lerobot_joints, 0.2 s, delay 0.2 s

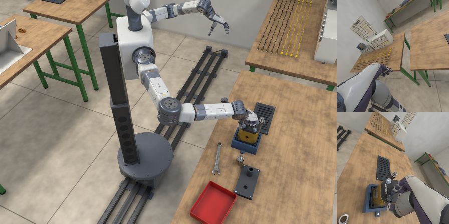R joints 89 82 -99 86 109 -47 -32, 535 -498 180, -1 0 -100, 89 45 -1, 13, tips 15 27 125, 15 67 126, 7 44 68, -10 40 61, -22 40 55. L joints 69 45 -52 108 51 -93 49, 590 205 298, 0 0 -100, -100 0 0, 96, tips 15 12 123, 21 -106 124, 4 -106 125, -13 -107 122, -28 -104 102. Torso joints 817. Base. Camera 9 -1438 1372, 9 68 -73, 99 -17 -3
{"right_j1.pos": 88.7, "right_j2.pos": 82.4, "right_j3.pos": -99.0, "right_j4.pos": 86.2, "right_j5.pos": 109.3, "right_j6.pos": -47.0, "right_j7.pos": -32.0, "right_grip.pos": 14, "right_thumb_x.pos": 15.1, "right_thumb_y.pos": 27.2, "right_thumb_z.pos": 124.6, "right_index_x.pos": 15.0, "right_index_y.pos": 67.3, "right_index_z.pos": 125.7, "right_middle_x.pos": 6.8, "right_middle_y.pos": 43.9, "right_middle_z.pos": 68.4, "right_ring_x.pos": -10.2, "right_ring_y.pos": 40.5, "right_ring_z.pos": 61.3, "right_little_x.pos": -21.5, "right_little_y.pos": 40.2, "right_little_z.pos": 55.1, "left_j1.pos": 68.8, "left_j2.pos": 44.5, "left_j3.pos": -52.4, "left_j4.pos": 108.2, "left_j5.pos": 51.5, "left_j6.pos": -92.6, "left_j7.pos": 49.2, "left_grip.pos": 100, "left_thumb_x.pos": 15.0, "left_thumb_y.pos": 12.0, "left_thumb_z.pos": 123.1, "left_index_x.pos": 21.1, "left_index_y.pos": -105.6, "left_index_z.pos": 124.2, "left_middle_x.pos": 4.0, "left_middle_y.pos": -106.2, "left_middle_z.pos": 125.3, "left_ring_x.pos": -12.6, "left_ring_y.pos": -106.9, "left_ring_z.pos": 121.5, "left_little_x.pos": -28.2, "left_little_y.pos": -104.4, "left_little_z.pos": 102.2, "t1.pos": 817.4, "forward.pos": 0.0, "left.pos": 0.0, "turn_left.pos": 0.0}

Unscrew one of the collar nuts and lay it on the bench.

{"right_j1.pos": 89.1, "right_j2.pos": 84.5, "right_j3.pos": -99.6, "right_j4.pos": 100.0, "right_j5.pos": 68.2, "right_j6.pos": -47.2, "right_j7.pos": 33.8, "right_grip.pos": 13, "right_thumb_x.pos": 15.6, "right_thumb_y.pos": 27.0, "right_thumb_z.pos": 124.6, "right_index_x.pos": 15.1, "right_index_y.pos": 66.4, "right_index_z.pos": 125.7, "right_middle_x.pos": 5.8, "right_middle_y.pos": 42.7, "right_middle_z.pos": 73.3, "right_ring_x.pos": -10.1, "right_ring_y.pos": 40.4, "right_ring_z.pos": 64.6, "right_little_x.pos": -21.0, "right_little_y.pos": 39.6, "right_little_z.pos": 58.7, "left_j1.pos": 68.8, "left_j2.pos": 44.5, "left_j3.pos": -52.4, "left_j4.pos": 108.2, "left_j5.pos": 51.4, "left_j6.pos": -92.6, "left_j7.pos": 49.1, "left_grip.pos": 100, "left_thumb_x.pos": 15.0, "left_thumb_y.pos": 12.0, "left_thumb_z.pos": 123.1, "left_index_x.pos": 21.1, "left_index_y.pos": -105.6, "left_index_z.pos": 124.2, "left_middle_x.pos": 4.0, "left_middle_y.pos": -106.2, "left_middle_z.pos": 125.3, "left_ring_x.pos": -12.6, "left_ring_y.pos": -106.9, "left_ring_z.pos": 121.5, "left_little_x.pos": -28.2, "left_little_y.pos": -104.4, "left_little_z.pos": 102.2, "t1.pos": 817.4, "forward.pos": 0.0, "left.pos": 0.0, "turn_left.pos": 0.0}
